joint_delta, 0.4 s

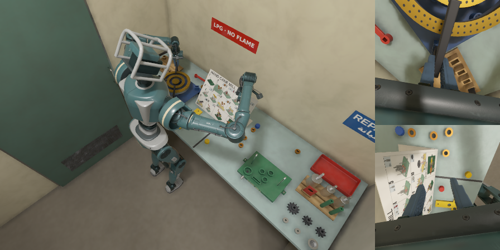R joints 118 71 -101 103 -78 103 103, 415 -379 1173, 0 0 -100, -95 -33 0, 46. L joints 96 53 -108 89 -86 77 -101, 504 313 1000, 0 0 -100, -70 71 0, 12. Torso joints 481. Base. Camera -353 -753 2153, 37 42 -83, 73 -69 -2

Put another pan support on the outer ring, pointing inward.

R500501500500500500500500 L488499499497496488499488 B500500500
